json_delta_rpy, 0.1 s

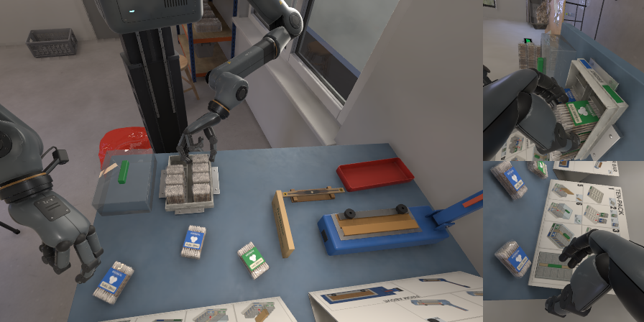R 622 -391 151, 32 -43 -84, 80 60 0, 61, tips 17 8 124, 27 85 125, 6 86 125, -13 40 66. L 456 -56 70, 62 -28 -73, 42 91 1, 52, tips 17 -12 124, 27 -81 125, 6 -81 125, -13 -41 61. Camera 869 -224 617, -49 39 -78, 53 84 8

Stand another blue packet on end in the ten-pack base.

{"right": {"position": {"x": 0.0, "y": 9.1, "z": -11.4}}, "left": {"position": {"x": -1.6, "y": 0.7, "z": 6.0}, "grip": 0.55, "ring": {"ring_x": 0.1, "ring_y": -0.1, "ring_z": 1.3}}}
